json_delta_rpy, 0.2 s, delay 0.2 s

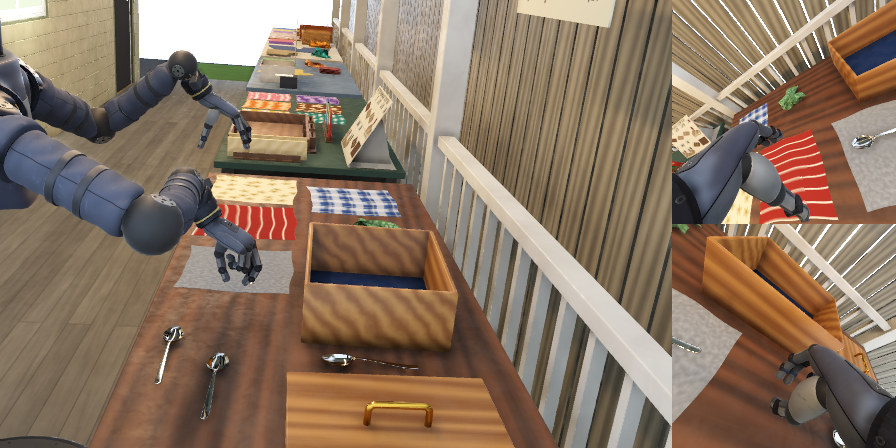R 512 -131 83, 0 0 -100, 93 -36 0, 26, tips 15 26 124, 24 68 126, 7 67 125, -10 40 66, -21 39 59. L 555 302 262, 0 0 -100, -100 0 0, 96, tips 15 12 123, 21 -106 124, 4 -106 125, -13 -107 122, -28 -104 102. Base. Camera 251 -1453 686, 32 89 -33, 95 -31 8

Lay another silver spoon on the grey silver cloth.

{"right": {"position": {"x": -14.6, "y": -42.6, "z": -0.2}, "rotation": {"roll": 0.0, "pitch": -0.1, "yaw": 0.3}, "grip": 0.28}}
